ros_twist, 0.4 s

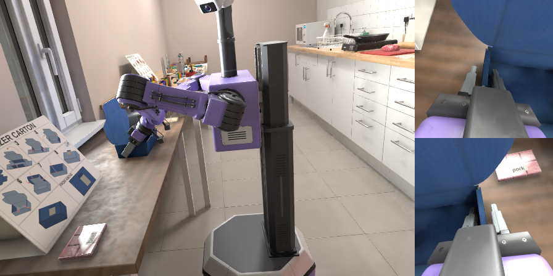R 522 -227 27, 69 -6 -72, -1 -100 8, 34. L 519 -13 26, 69 4 -72, -1 -100 -7, 34. Base. Camera 66 1115 453, 8 -94 -33, -99 -4 -12

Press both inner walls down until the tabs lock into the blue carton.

right_twist: {linear: {x: 0.001, y: -0.002, z: -0.001}, angular: {x: -0.10, y: -0.01, z: 0.00}}
right_gripper: {position: 0.034}
left_twist: {linear: {x: 0.000, y: 0.003, z: -0.003}, angular: {x: 0.11, y: 0.01, z: 0.01}}
left_gripper: {position: 0.034}
cmd_vel: {linear: {x: 0.000, y: 0.000}, angular: {z: 0.000}}
